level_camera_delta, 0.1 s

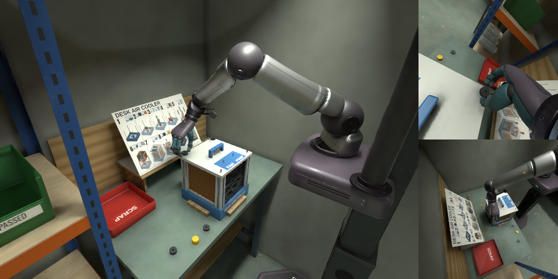R -103 479 826, -1 100 1, -71 0 -71, 35, tips 15 21 124, 23 72 126, 7 72 125, -10 40 63, -22 39 57. Base. Camera 735, 0 46 89, 100 -1 0

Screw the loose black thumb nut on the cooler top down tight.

R503501500499420499501t500500500i500500500m500500500r500500501l500500502 B500500500
